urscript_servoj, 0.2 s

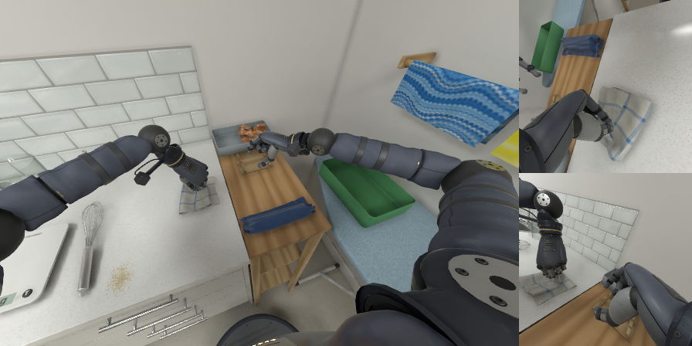R joints 61 66 -69 112 71 -23 29, 567 -175 1041, 23 50 -84, 84 33 43, 25, tips 15 19 124, 15 75 126, 6 44 74, -10 40 66, -21 39 59. L joints 82 22 -87 75 97 -72 -76, 585 45 952, 33 15 -93, 49 82 31, 0, tips 15 -39 125, 17 -52 126, 7 -44 68, -10 -40 61, -21 -40 54. Torso joints 729. Base. Head -20 46. Camera 126 -28 1442, 66 -24 -72, -34 -94 0
servoj([1.0714, 1.1561, -1.2068, 1.9572, 1.2414, -0.4088, 0.5092]) # right
rq_move(187) # right
set_thumb([0.015, 0.019, 0.124]) # right
set_index([0.015, 0.075, 0.126]) # right
set_middle([0.006, 0.044, 0.074]) # right
set_ring([-0.010, 0.040, 0.066]) # right
set_little([-0.021, 0.039, 0.059]) # right
servoj([1.4232, 0.3769, -1.5217, 1.3037, 1.6978, -1.2494, -1.3297]) # left
rq_move(255) # left
set_thumb([0.015, -0.039, 0.125]) # left
set_index([0.017, -0.052, 0.126]) # left
set_middle([0.007, -0.044, 0.068]) # left
set_ring([-0.010, -0.040, 0.061]) # left
set_little([-0.021, -0.040, 0.054]) # left
set_torso([0.729])
set_base([0.000, 0.000, 0.0000])
set_head([-0.3503, 0.7975])

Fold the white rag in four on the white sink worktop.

rq_move(188) # right
set_index([0.015, 0.075, 0.125]) # right
servoj([1.4353, 0.3770, -1.5154, 1.3039, 1.6881, -1.2397, -1.2203]) # left
set_thumb([0.018, -0.065, 0.113]) # left
set_index([0.021, -0.027, 0.114]) # left
set_middle([0.007, -0.044, 0.065]) # left
set_ring([-0.010, -0.040, 0.058]) # left
set_little([-0.021, -0.040, 0.052]) # left
